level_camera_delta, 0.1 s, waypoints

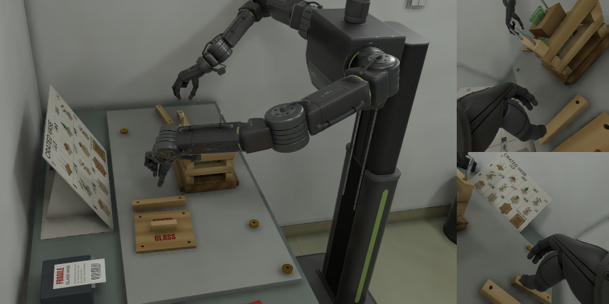R -114 788 1622, -17 98 -6, -94 -18 -30, 28, tips 12 19 104, 20 60 105, 5 60 105, -8 34 55, -18 33 50. L -153 828 1174, -19 98 -5, 24 0 -97, 36, tips 13 -15 104, 20 -63 105, 5 -63 105, -8 -34 55, -18 -33 50. Base. Camera 1788, 3 53 85, 100 -5 0

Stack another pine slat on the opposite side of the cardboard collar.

R498538542499499503499t500501500m500499500r500500499l500501498 L500500500500500500499t500500500i500500500m500500500r500500500l500499500 B500500500
